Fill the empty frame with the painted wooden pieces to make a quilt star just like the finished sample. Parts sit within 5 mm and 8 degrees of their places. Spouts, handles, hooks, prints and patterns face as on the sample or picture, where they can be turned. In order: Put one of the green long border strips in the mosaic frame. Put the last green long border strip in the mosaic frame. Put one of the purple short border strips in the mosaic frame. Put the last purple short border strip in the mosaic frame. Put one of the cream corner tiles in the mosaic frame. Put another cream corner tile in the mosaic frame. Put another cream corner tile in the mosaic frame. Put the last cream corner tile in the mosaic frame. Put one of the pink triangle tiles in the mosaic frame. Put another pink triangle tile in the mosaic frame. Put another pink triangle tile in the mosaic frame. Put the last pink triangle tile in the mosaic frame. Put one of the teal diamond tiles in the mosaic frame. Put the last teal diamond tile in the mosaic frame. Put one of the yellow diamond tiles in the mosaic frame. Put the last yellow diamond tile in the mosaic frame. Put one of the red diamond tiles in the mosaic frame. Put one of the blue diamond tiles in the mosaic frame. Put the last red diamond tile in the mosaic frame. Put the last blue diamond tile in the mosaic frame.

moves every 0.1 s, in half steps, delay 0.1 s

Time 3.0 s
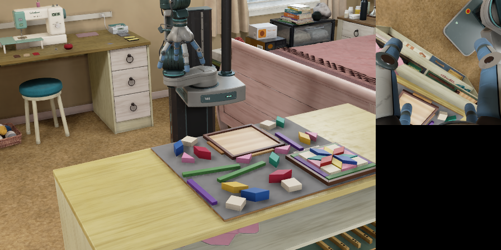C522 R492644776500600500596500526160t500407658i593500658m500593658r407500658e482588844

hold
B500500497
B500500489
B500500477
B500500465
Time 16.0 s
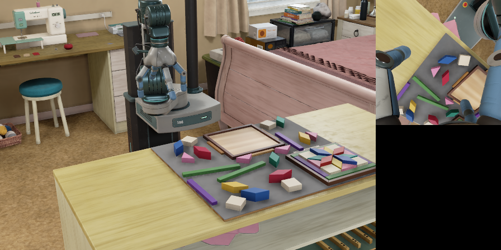C522 R477641674500600501595499532132t500426658i624500638m500576658r376500638e465582745

R550524474498530500500t500511500m500489500
R555536463498534500500t500512500m500489500
R565542458500536500500t500512500m500489500
R571542458500538502500t500512500m500489500
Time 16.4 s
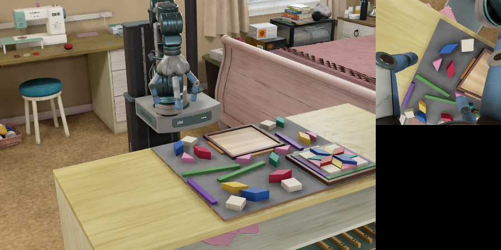C522 R489647668500600500599500510103t500441658i624500638m500563658r376500638e476582740

R569542458498538500500t500512500m500489500
R567542458498538500500t500512500m500488500
R567542458498538500500t500512500m500488500
R567542458498538498500t500513500m500487500
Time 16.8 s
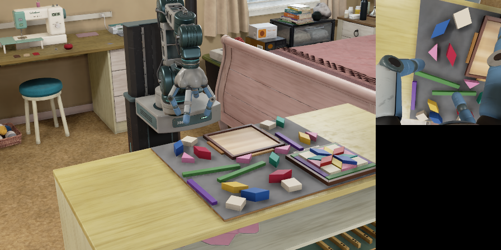C522 R503656660499600501598501482074t500456658i624500638m500549658r376500638e484579729

R567542458498536498500t500513500m500487500
R567542460498536498500t500513500m500487500
R569542458498538500500t500513500m500487500
R567542458500538500500t500513500m500487500
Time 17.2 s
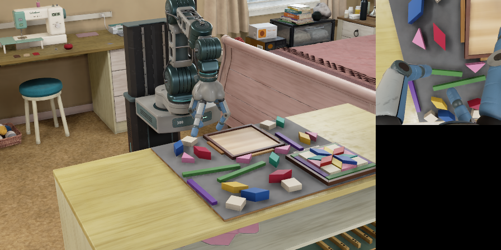C522 R517665651500600500590501456043t500473658i624500638m500534658r376500638e493579717

R567542458500538498500t500506500m500487500
R567542458498538498500t500503499m500490499
R565542458498536498500t500508496i499500501m500489495r501500501
R563542461498534500500t500503500i500500499m500496500r500500499
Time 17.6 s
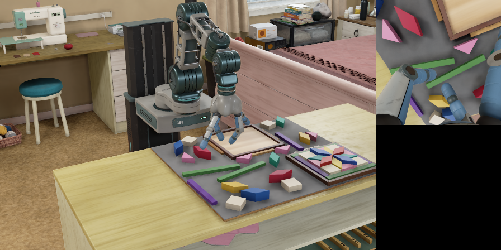C522 R531674642499600501574501433019t500482657i624500638m500520658r376500638e504582705

R553542465498530500500t500505498i499500501m500491496r501500501
R538542477498522498500t500511493i495500504m500480489r505500504
R523538486498512498500t500500501i501500500m500499500r499500500
R509534493498506498500t500503499i497500502m500496498r503500502
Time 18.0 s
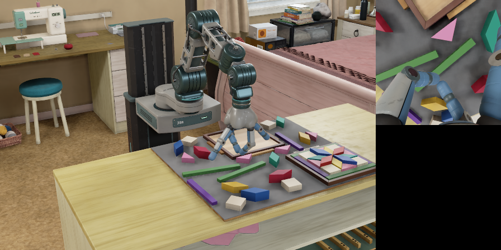C522 R541683636500600500560501420000t500491653i621500640m500507651r378500640e513588696

R504526498t500499501i493500505m500503502r507500505
R500516502t500495502i502500498m500507504r498500498
hold
Rr495500496
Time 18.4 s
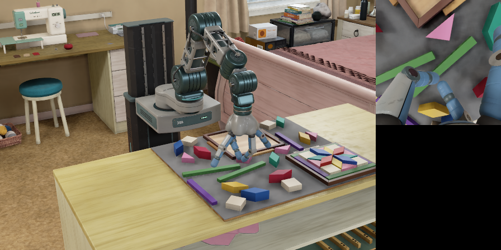C522 R542688636500600500558500419006t500487656i620500641m500512655r380500641e515589693

Rt500498501r497500498
Rm500501501
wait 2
R500502498
R502506498
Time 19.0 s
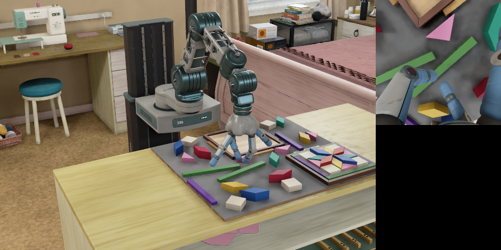C522 R542688636500600500558500419013t500484657i624500638m500516657r376500638e515589694

R502516498
R502526498
R500532500
R498530500
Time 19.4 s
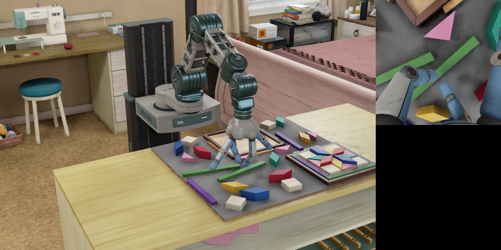C522 R543692635500600500558500419013t500484657i624500638m500516658r376500638e515590692

R498522500
R500512500
hold
hold
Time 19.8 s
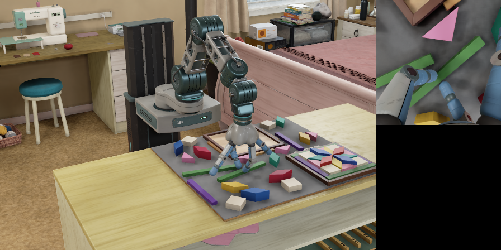C522 R542696635500600500558500419013t500484657i624500638m500516658r376500638e516592690

R500500500t500504500m500495500
hold
Rt500505500m500495500
Rt500505500m500495500
Rt500505500m500495500
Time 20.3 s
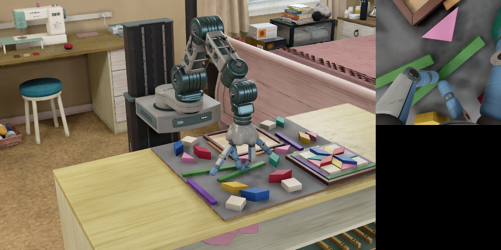C522 R542696635500600500558500419004t500488657i624500638m500512658r376500638e516592690

Rt500505500m500495500
Rt500502498i499500501m500496497r501500501
R500502500t500505496i495500504m500491494r504500503
Rt500507495i493500506m500488492r507500506
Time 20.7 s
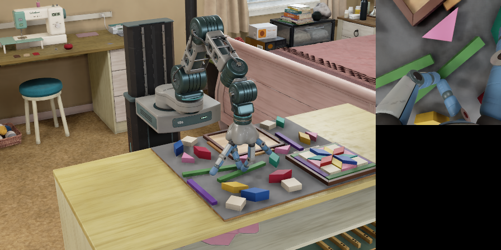C522 R542696635500600499558500419000t500491658i624500638m500509659r376500638e516592690

Ri493500505r507500506
Ri493500505r507500505
Ri493500505r507500505
Ri493500505r507500505
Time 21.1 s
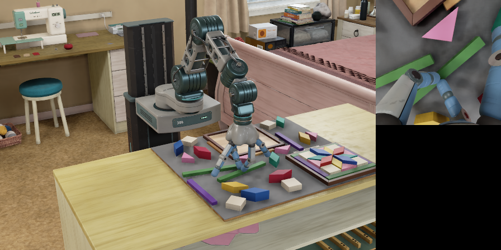C522 R542696635500600499558500419000t500491657i616500645m500509657r383500644e516592690

Ri493500505r507500505
R500496500t500507496i493500504m500489494r507500505
R500490500t500506496i493500504m500490494r507500504
R500476500t500506497i493500504m500491495r507500504
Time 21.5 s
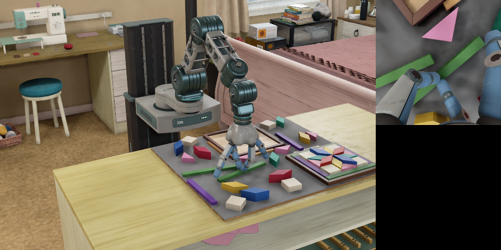C522 R542696635500600500558500419000t500491657i608500650m500509658r392500650e516592690

R500456500i494500503
R502448506t500505497i495500503m500492495r505500502
R507456517500502500500t500505497
R515472539500504502500i499500501
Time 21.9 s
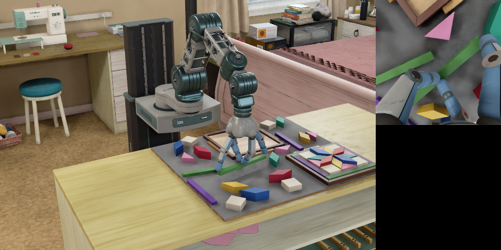C522 R543688636500600499558499419000t500491657i600500654m500509657r399500654e515589693

R525488564500508502500i501500500m500492496
R535496585500510502500r499500500
R540500599500512502500i501500499r498500499
R543500605500512502500i501500499
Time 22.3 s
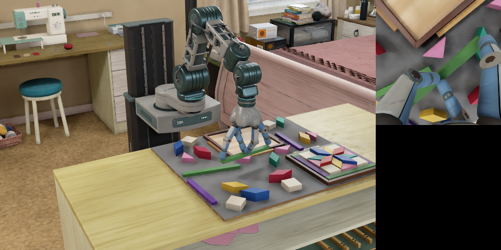C522 R547684648499600499554500416000t500491657i600500655m500509657r401500655e516585703

R543500605500512502500
R538500595500510502500
R531504578500508502500
R523512554500506502500
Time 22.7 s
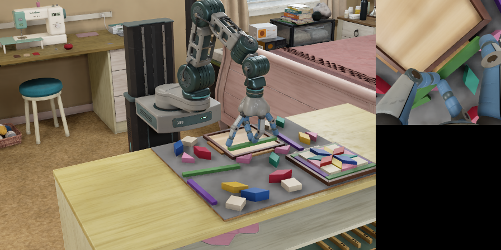C522 R556685669498600498547500412000t500491657i601500654m500509657r399500654e518581717

R512522529
R505526512
R500520502
R500512500
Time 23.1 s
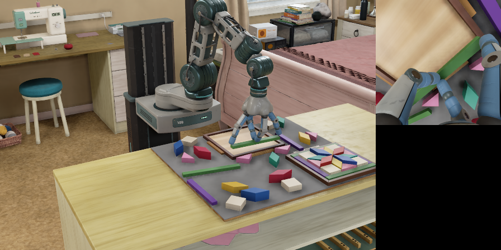C522 R559689677497600498544500410000t500491657i601500654m500509657r399500654e521581720

hold
hold
hold
hold
R498502500
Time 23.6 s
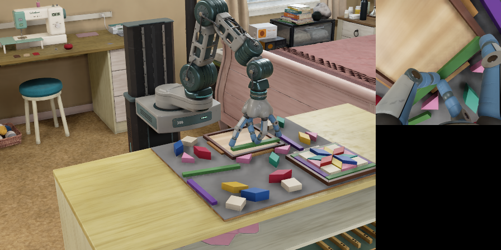C522 R559690677497600498544500410000t500491657i601500654m500509657r399500654e521581720

R498508502
R500512502500502500500
R502510500
R502506500
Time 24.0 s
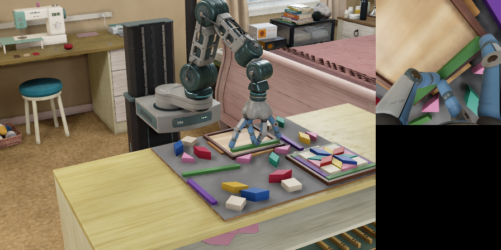C522 R559692677497600499544500410000t500491657i601500654m500509657r399500654e522582719

R500504500
R500504502502500498500
R500506500502500496500
R500508498502500496500
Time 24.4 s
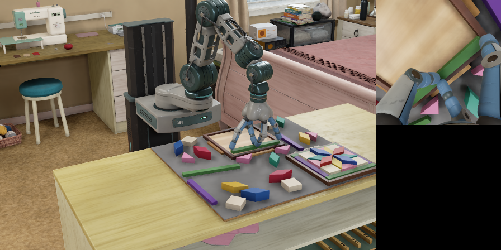C522 R559693677498600499544500410000t500491657i601500654m500509657r399500654e522582718

R500506498502500496500
R500504498
R500504498
R500504498t500505498i501500499m500493496r499500500
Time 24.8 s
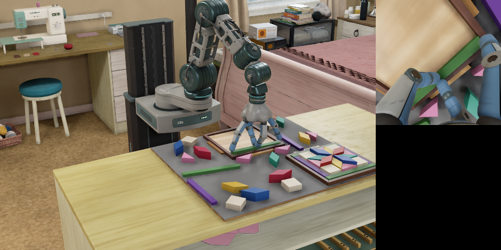C522 R559694677500600500544500410000t500490657i601500654m500509657r399500654e522582717

Rt500502498i507500496m500496497r493500496
Rt500497500i516500490m500502499r484500490
Rt500494500i516500489m500506500r483500488
Rt500494501i513500491m500507501r484500488
